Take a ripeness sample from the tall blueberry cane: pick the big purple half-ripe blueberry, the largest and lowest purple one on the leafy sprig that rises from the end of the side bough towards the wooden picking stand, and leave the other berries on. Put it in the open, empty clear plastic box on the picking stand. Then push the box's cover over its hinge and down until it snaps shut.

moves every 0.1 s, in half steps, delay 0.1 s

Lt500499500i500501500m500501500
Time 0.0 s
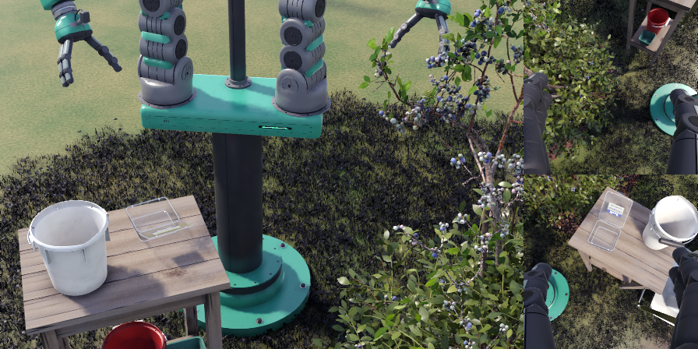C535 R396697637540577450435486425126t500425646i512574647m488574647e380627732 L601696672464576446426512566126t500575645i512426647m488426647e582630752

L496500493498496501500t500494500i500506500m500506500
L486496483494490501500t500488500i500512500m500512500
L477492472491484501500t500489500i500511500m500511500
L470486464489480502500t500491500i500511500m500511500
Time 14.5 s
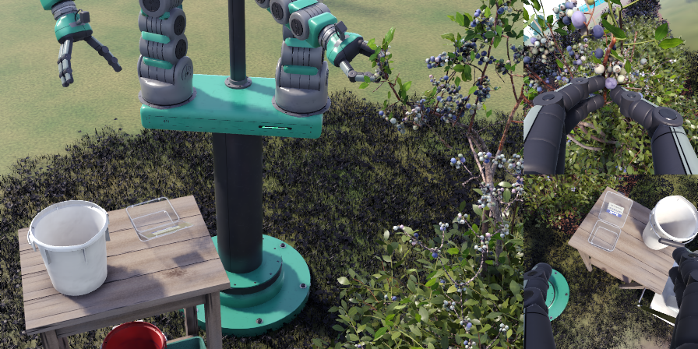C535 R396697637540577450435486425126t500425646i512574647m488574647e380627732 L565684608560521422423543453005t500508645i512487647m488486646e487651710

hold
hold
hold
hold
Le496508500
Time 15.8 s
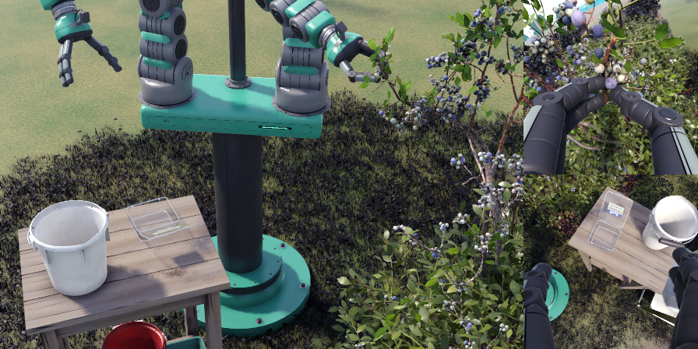C535 R396697637540577450435486425126t500425646i512574647m488574647e380627732 L565684608560521422423543453005t500508645i512487647m488486646e485653710

hold
hold
hold
hold
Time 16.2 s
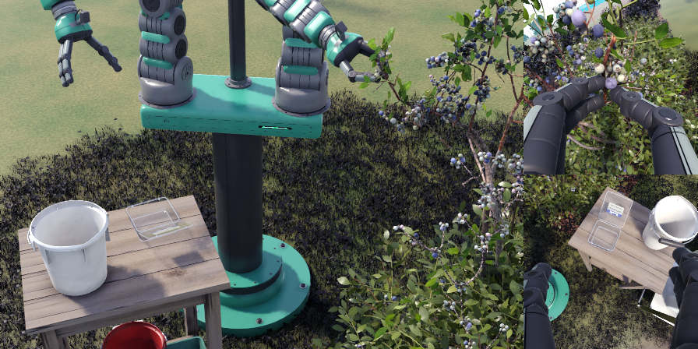C535 R396697637540577450435486425126t500425646i512574647m488574647e380627732 L565684608560521423423543453005t500508645i512487647m488486646e485654709

hold
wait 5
Le495508499
hold
hold
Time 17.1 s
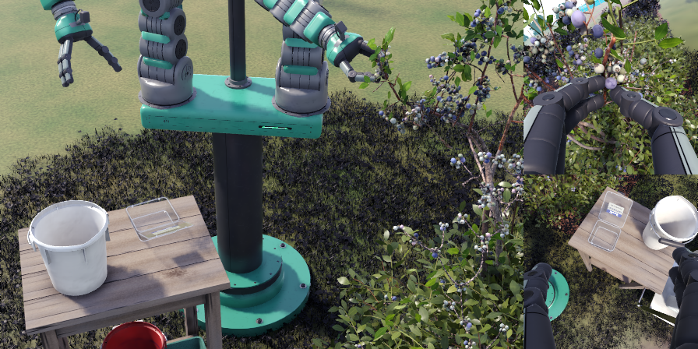C535 R396697637540577450435486425126t500425646i512574647m488574647e380627732 L565684608560521422423543453005t500508645i512487647m488486646e485654709

hold
hold
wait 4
L494504513505500504500
L485510527512500509500
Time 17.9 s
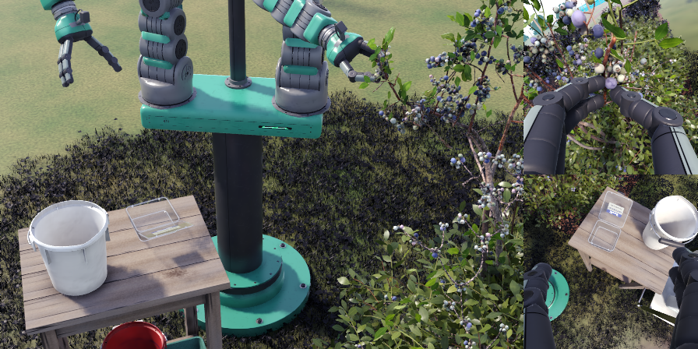C535 R396697637540577450435486425126t500425646i512574647m488574647e380627732 L565684608560521422423543452005t500508645i512487647m488486646e484655709

L473514537520502514500e544426556
L466516541524506518500e565410564
L452514532522518518500
L446512515515530514500
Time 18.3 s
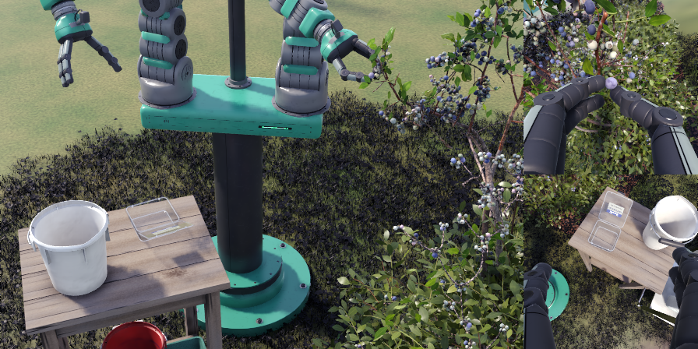C535 R396697637540577450435486425126t500425646i512574647m488574647e380627731 L560687615555536425418541459005t500508645i512487647m488486646e492642719

L447520500511536512500
L447518496506536510500
L447518492506538510500
L449522492508538509500
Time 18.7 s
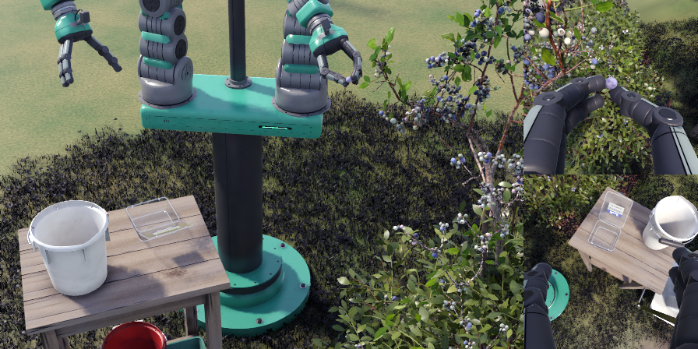C535 R396697637540577450435486425126t500425646i512574647m488574647e380627732 L548691616533546418408536484005t500508645i512487647m488486646e508632728

L449522492506538510500
L448522493506538510500
L449520492506536510500
L451520491505536509500
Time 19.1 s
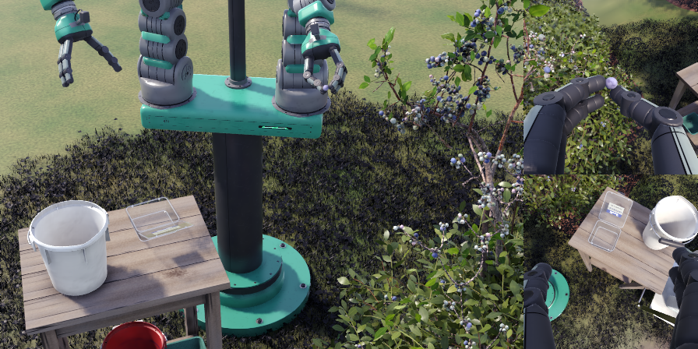C535 R396697637540577450435486425126t500425646i512574647m488574647e380627732 L536696615506552415405529512005t500508645i512487647m488486646e529627729

L454520492505536509500
L454520492506536510500
L451518491508536509500e619552462
L450520490507536508500
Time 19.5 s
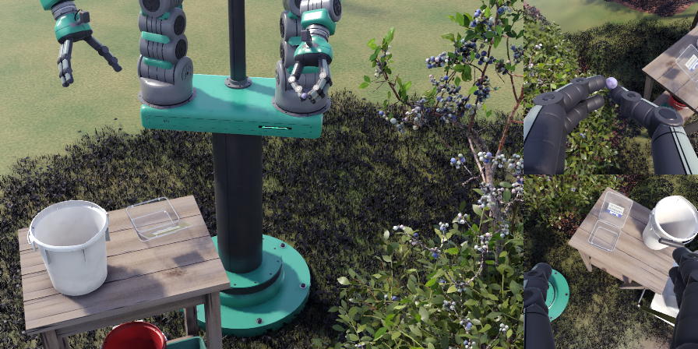C535 R396697637540577450435486425126t500425646i512574647m488574647e380627732 L525700613480555419410522537005t500508645i512487647m488486646e555632724

L448522491505538509500
L447522492505538509500
L438534489509536504500e549560425
L426546487511536498500e511532411
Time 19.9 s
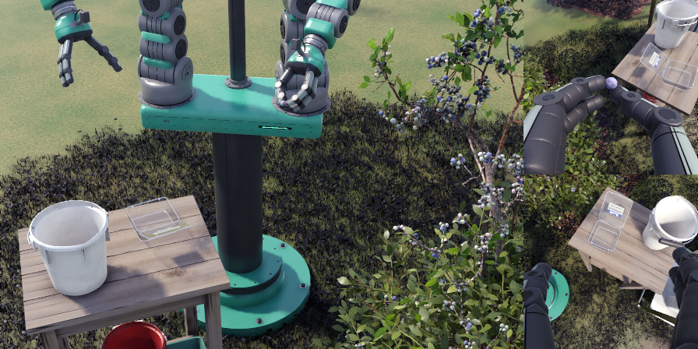C535 R396697637540577450435486425126t500425646i512574647m488574647e380627732 L513704611455556430423515562005t500508645i512487647m488486646e576648712

L418552485510534494500e483514406
L413558485509532492500e466508402
L411562486510532490500e458514399
L413560485510532490500e449514400
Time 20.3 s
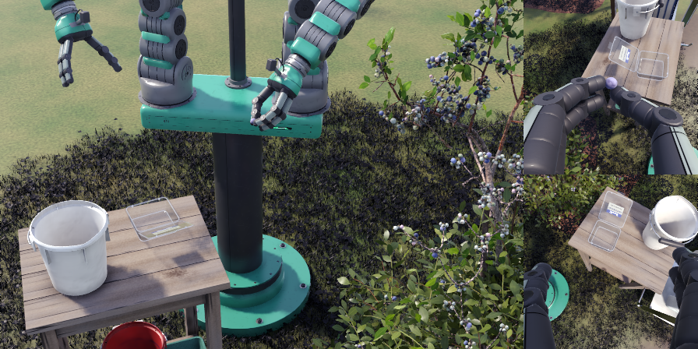C535 R396697637540577450435486425126t500425646i512574647m488574647e380627732 L495716609441562449442511581005t500508645i512487647m488486646e574653692

L413562485510532490500e440518400
L411560486510532490500e432518405
L410562485510530490500e421518407
L410560485507530489500e411518413
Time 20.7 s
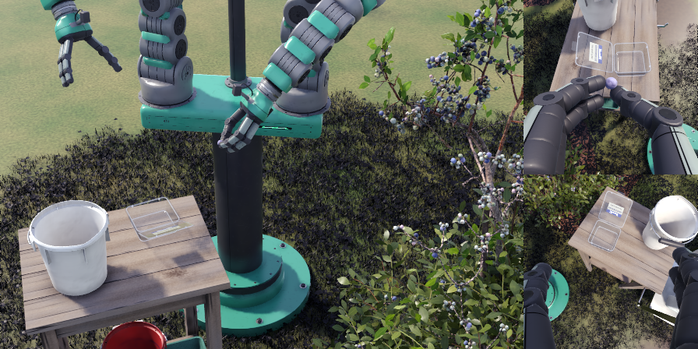C535 R396697637540577450435486425126t500425646i512574647m488574647e380627732 L476730606436570470465507593005t500508645i512487647m488486646e562658669

L412562484507530489500e404524417
L413560485508530491500e395526422
L414564487507530489500e387528429
L419566487506530490500e384530440
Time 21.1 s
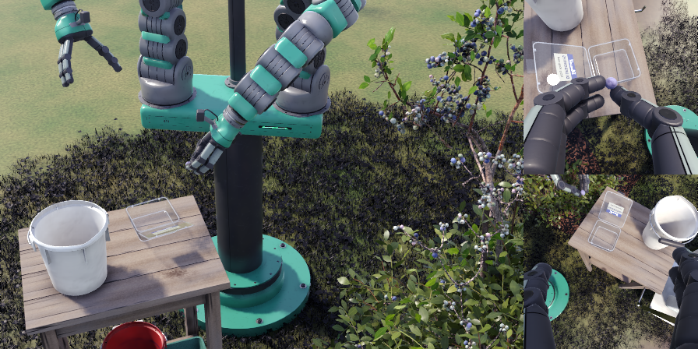C535 R396697637540577450435486425126t500425646i512574647m488574647e381627732 L456743603436577491488502599005t500508645i512487647m488486646e541663651

L429566488502528492500
L438560489498524492500
L450552494498520492500
L459544493497516495500
